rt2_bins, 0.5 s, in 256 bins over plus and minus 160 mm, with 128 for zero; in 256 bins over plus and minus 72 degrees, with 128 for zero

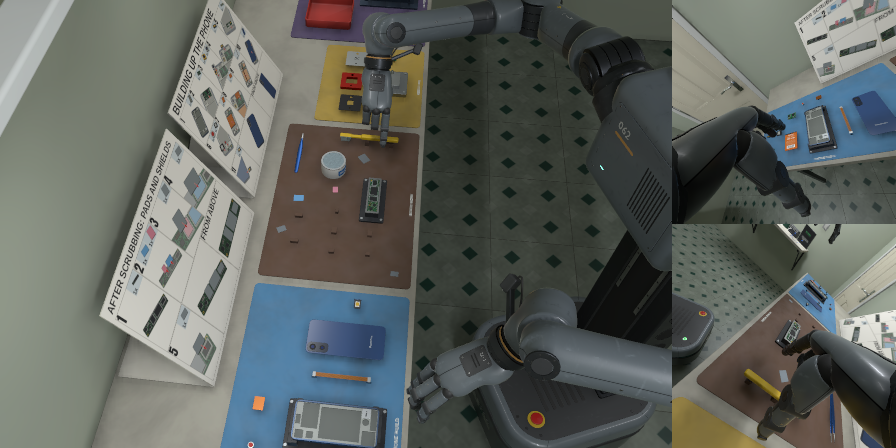R 430 -480 893, 2 -3 -100, 37 93 -2, 69, tips 17 -12 122, 29 103 124, 6 43 78, -13 40 66. L 561 239 1066, 0 0 -100, -100 0 0, 96, tips 17 13 122, 29 -106 123, 6 -107 125, -18 -107 121. Camera 841 580 2074, -16 -56 -82, -96 28 -1

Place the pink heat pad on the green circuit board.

0 153 147 127 128 129 158 122 128 139 128 126 115 127 128 129 126 128 128 128 128 128 128 128 128 128 0 128 128 128 128 128 128 128 128 128 128 128 128
